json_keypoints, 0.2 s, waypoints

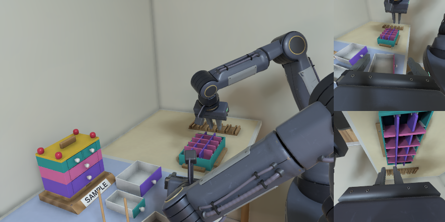R 434 -144 135, -5 -53 -85, 100 -9 0, 21. L 420 177 117, 18 -92 -35, -98 -16 -7, 110. Base. Camera 256 736 530, 36 -87 -34, -93 -37 -6
{"right": {"points": [439.8, -80.9, 237.1, 414.0, -142.0, 135.1, 454.6, -145.9, 135.3]}, "left": {"points": [398.4, 287.0, 159.4, 356.2, 166.1, 112.4, 483.6, 187.3, 122.1]}, "base": [0.0, 0.0, 0.000]}

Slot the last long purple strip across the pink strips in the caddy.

{"right": {"points": [413.2, -78.0, 259.6, 387.1, -139.3, 157.7, 427.7, -143.2, 157.8]}, "left": {"points": [398.1, 286.8, 159.5, 356.0, 166.0, 112.5, 483.4, 187.2, 122.3]}, "base": [0.1, 0.0, 0.000]}
